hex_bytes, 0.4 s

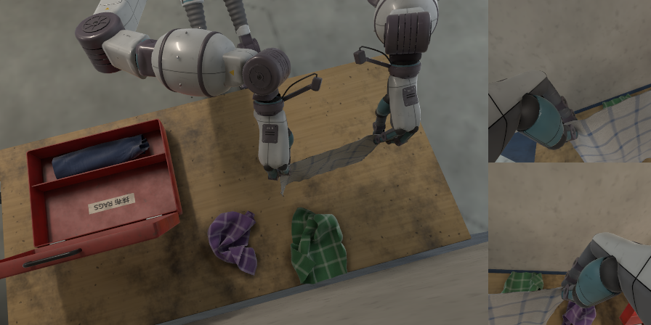R 68 856 251, 21 97 -14, -20 -10 -98, 0, tips 23 51 154, 29 66 156, 7 58 153. L 308 857 329, -12 98 -15, -36 10 93, 0, tips 21 -48 153, 30 -63 155, 5 -58 153. Base. Camera 2020, -3 96 29, 100 4 0

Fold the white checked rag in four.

7D68E69E27AC80774AFFF8008008008008008008008008008077299E887C7F0802FFF800800800800800800800800800800800800
